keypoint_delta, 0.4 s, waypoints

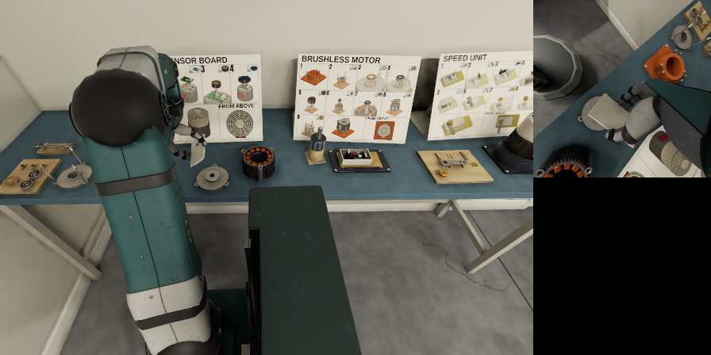R -211 513 577, 60 80 7, -79 60 -9, 51, tips 15 14 124, 24 80 126, 7 80 125. Base. Head -92 48. Camera 641, 0 74 67, 100 0 0

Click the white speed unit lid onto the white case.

R500500500489509499512491502t501517498i499492499m500491498 B371496533 E501500
